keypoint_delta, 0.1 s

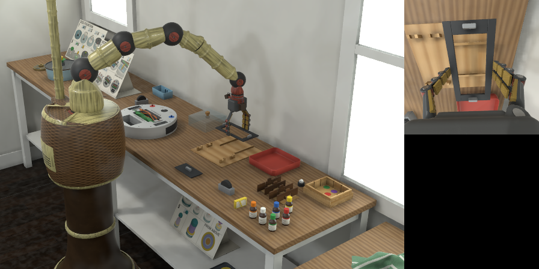R 183 1301 2853, 1 100 0, 78 -1 63, 107. Base. Camera 1400, 0 42 91, 100 0 0

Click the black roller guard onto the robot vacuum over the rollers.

R501478500507500507489501492 B500500500
